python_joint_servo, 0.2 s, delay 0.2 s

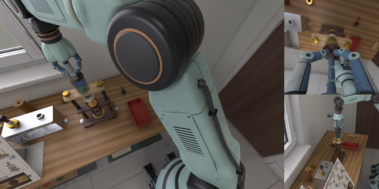R joints -33 24 65 -5 83 143, 470 292 363, 1 1 -100, -35 -94 -1, 13, tips 0 -14 145, 12 7 145, -13 7 145. Torso joints 255. Base. Camera 40 181 713, 53 -23 -81, -40 -92 0
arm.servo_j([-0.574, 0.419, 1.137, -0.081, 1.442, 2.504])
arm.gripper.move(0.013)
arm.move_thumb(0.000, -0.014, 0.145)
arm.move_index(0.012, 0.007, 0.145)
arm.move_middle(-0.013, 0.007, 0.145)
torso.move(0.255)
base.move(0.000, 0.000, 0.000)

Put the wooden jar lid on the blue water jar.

arm.servo_j([-0.574, 0.426, 1.131, -0.081, 1.451, 2.504])
arm.gripper.move(0.011)
arm.move_thumb(0.000, -0.015, 0.145)
arm.move_index(0.013, 0.007, 0.145)
arm.move_middle(-0.013, 0.008, 0.145)
